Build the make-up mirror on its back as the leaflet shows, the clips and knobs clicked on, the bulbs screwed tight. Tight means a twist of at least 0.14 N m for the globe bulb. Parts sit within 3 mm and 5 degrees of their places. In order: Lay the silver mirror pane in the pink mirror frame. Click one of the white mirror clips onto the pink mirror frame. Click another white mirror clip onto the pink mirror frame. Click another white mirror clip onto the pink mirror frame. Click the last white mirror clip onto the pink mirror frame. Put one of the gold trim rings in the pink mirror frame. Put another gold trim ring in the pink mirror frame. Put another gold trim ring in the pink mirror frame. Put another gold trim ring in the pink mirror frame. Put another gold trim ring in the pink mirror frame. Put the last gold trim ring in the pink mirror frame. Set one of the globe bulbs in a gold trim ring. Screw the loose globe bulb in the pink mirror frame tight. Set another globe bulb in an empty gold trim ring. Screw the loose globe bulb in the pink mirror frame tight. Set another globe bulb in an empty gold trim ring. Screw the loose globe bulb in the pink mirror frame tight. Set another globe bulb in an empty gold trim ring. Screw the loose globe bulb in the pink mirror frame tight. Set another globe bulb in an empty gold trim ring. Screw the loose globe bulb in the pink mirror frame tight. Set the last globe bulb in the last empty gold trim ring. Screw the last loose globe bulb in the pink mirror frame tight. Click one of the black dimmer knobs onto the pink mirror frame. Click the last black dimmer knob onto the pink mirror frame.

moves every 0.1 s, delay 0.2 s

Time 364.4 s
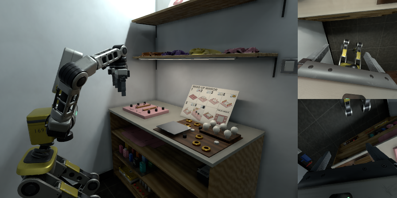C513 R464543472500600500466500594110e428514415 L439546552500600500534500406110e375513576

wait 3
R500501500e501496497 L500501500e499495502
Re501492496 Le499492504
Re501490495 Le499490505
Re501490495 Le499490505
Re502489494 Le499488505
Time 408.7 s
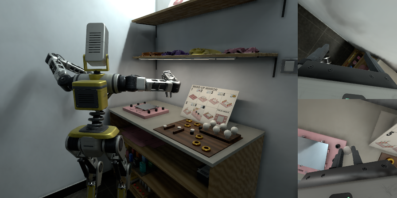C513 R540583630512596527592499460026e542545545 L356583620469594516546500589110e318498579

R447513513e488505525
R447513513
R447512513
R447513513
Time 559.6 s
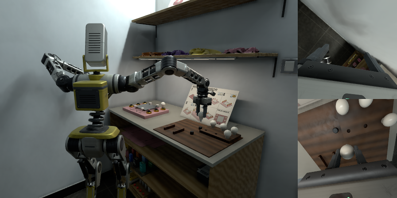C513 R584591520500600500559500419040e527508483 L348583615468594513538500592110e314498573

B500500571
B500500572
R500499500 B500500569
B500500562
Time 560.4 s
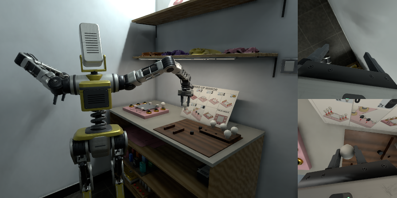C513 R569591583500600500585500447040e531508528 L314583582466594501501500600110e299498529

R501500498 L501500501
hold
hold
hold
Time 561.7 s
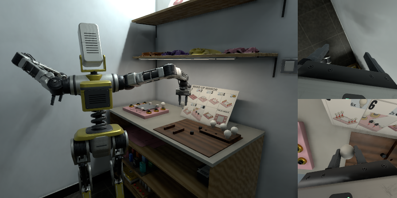C513 R567591588500600500587500450040e532519527 L312583579466594499498500600110e299498524

Re502526495
Re502525498
Re501525498
Re501519499
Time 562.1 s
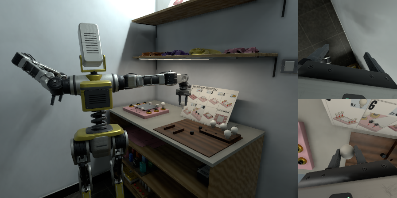C513 R567591588500600500587500450040e534530524 L312583579466594499498500600110e299499524

hold
hold
R500500500
hold
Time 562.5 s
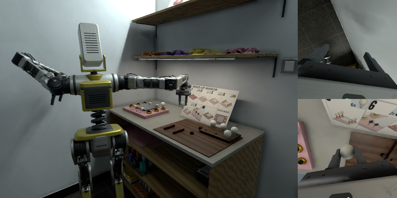C513 R567591588500600500587500450040e534538524 L312583579466594499498500600110e299498524

hold
R497500503500496500500
R492500508500490500500
R483501516500481500500
R474501525500471500500
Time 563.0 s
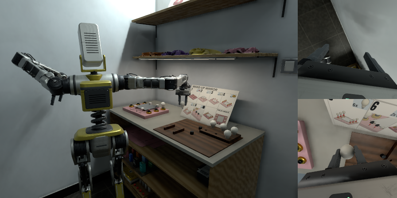C513 R566591589500600500589500454040e534537524 L312583579466594499498500600110e299498524

R467501531500463500500e505502517
R463501535500459500500e505503520
R462502536500457501500e505502526
R462502536500456501500e505501529
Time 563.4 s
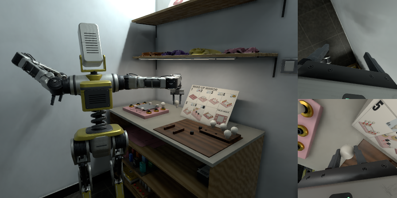C513 R554591600501600500600499498040e536537529 L312583579466594499498500600110e299498524

R461502536500456500500e504500531
R461501536501456500500e502500534
R462501536500456501500e500500537
R462502536500457501500e498500539
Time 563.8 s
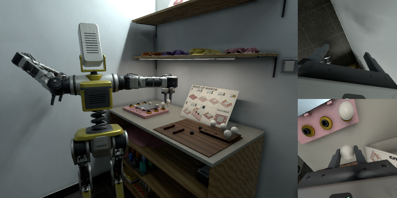C513 R537592615501600500580500561040e537537542 L312583579466594499498500600110e299498524

R462502536500457500500e496500540
R462502536500456500500
R462502536500456500500
R462501536501456500500
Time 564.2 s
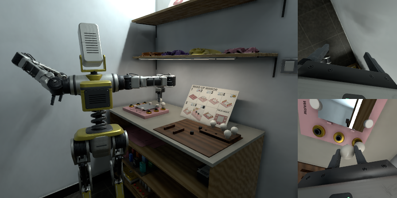C513 R520593631500600500526500597040e536537558 L312583579466594499498500600110e299498524

R462501536501456500500
R462502536500456500500
R462502536500456500500
R462502536500456501500e475500541
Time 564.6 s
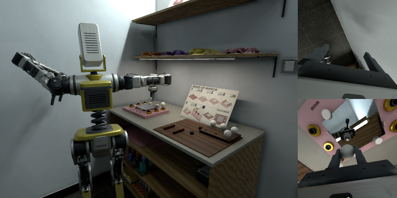C513 R503593647500600500460500592040e531538577 L312583579466594499498500600110e299498524

R462502536500456500500e471498541
R462502537501456500500
R462503536501457500500
R463504534500458500500
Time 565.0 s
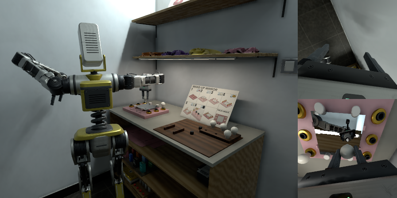C513 R486594662500600500412500548040e519538595 L312583579466594499498500600110e299498524

R469505528500465500500
R477505522501473500500
R488505513501484500500
R496505504
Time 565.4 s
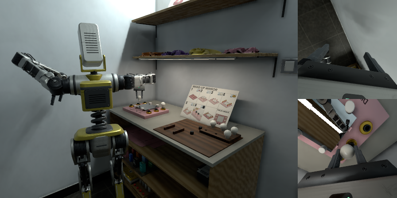C513 R472596676500600499400500494040e502539609 L312583579466594499498500600110e299498524

R500504500
hold
hold
R500503500
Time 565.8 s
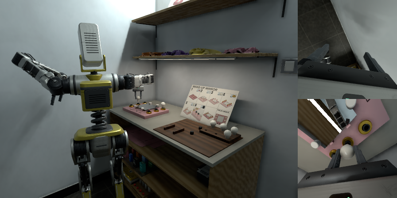C513 R470598678500600500401500484040e498540611 L312583579466594499498500600110e299498524

R499506500
R499508500
R500507499
R501506499
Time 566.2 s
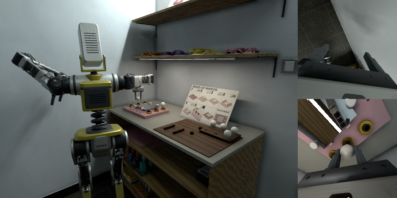C513 R469600678500600500401500484040e498540611 L312583579466594499498500600110e299498524

R501505500
R501505500
hold
hold
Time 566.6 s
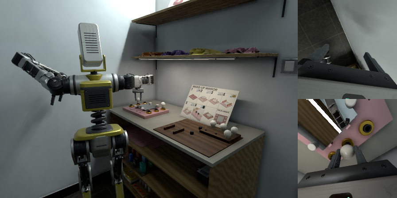C513 R469602678500600500401500484040e498541611 L312583579466594499498500600110e299498524

R501502500500525500500
R501501500500550500500
R501501500500559500500
R501501500500560500500
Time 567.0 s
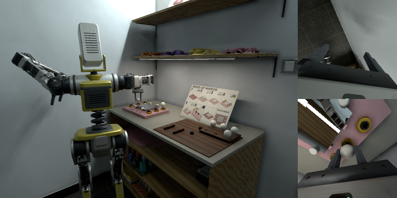C513 R469602678500600500400500509040e498541611 L312583579466594499498500600110e299498524

R501501500500560500500e500497500
R501501500500560500500
R501501500500561500500
R501501500500561500500
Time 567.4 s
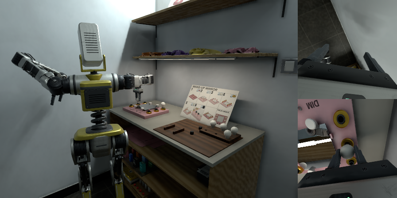C513 R469602678500600500444500583040e498541612 L312583579466594499498500600110e299498524

R501501500500560500500
R501501500500560500500
R501501500500560500500
R501501500500560500500
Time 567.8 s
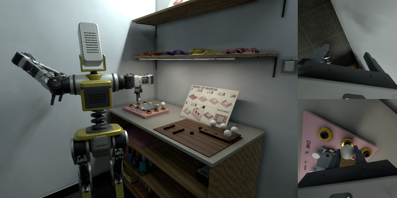C513 R469602678500600500531500595040e498541612 L312583579466594499498500600110e299498524

R501501500500560499500
R501501500500560499500
R501501500500560500500e501496500
R501501500500560500500
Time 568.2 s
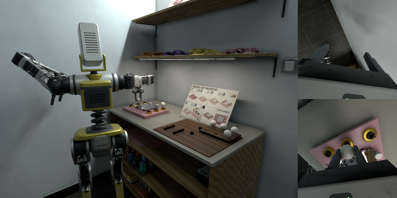C513 R469602678500600500593500536040e498542611 L312583579466594499498500600110e299498524

R501501500500561499500
R501501500500561499500
R501501500500560499500
R501501500500560500500
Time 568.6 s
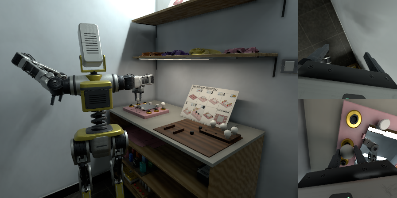C513 R469603678500600500586500448040e498541611 L312583579466594499498500600110e299499524

R501501500499560500500
R501501500499560500500
R501501500500560499500
R501501500499559499500
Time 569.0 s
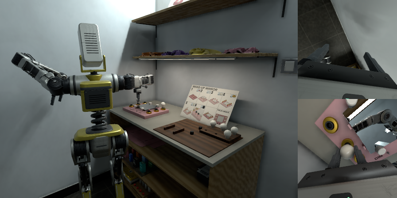C513 R469603678499600500513500401040e498541611 L312583579466594499498500600110e299499524

R501501500499556500500
R501501500500548500510
R501501500500529500508
hold
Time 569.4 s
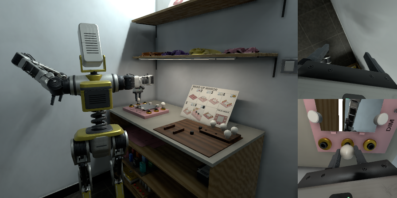C513 R469603678500600500435500424040e498542611 L312583579466594499498500600110e299499524

R499500500500502500500
hold
hold
hold
